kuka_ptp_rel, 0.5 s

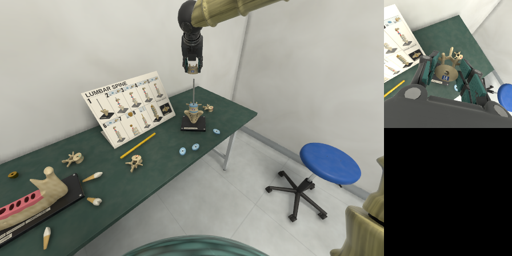R joints 146 21 44 98 -75 -55 71, 840 -84 356, 58 -8 -81, -14 -99 0, 49. Torso joints 494. Base. Head -6 40. Camera 136 -9 572, 76 -8 -65, -10 -99 0

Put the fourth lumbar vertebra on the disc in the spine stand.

PTP_REL {A1 -0.28, A2 -0.12, A3 -0.49, A4 -0.58, A5 -0.06, A6 0.04, A7 -0.01}
GRIP(38.9)
